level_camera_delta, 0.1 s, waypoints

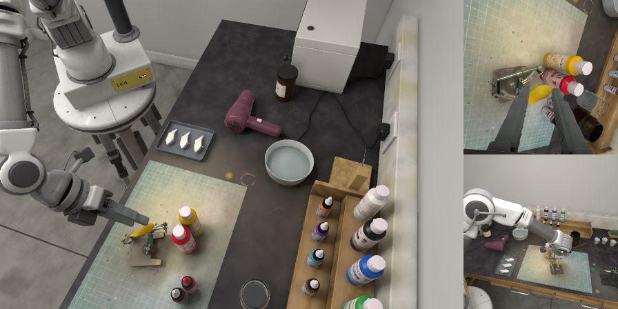R -228 595 216, 48 88 0, 87 -47 -12, 32. Camera 735, -4 84 53, 100 4 0

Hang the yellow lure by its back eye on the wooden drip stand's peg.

R483509496515545459500
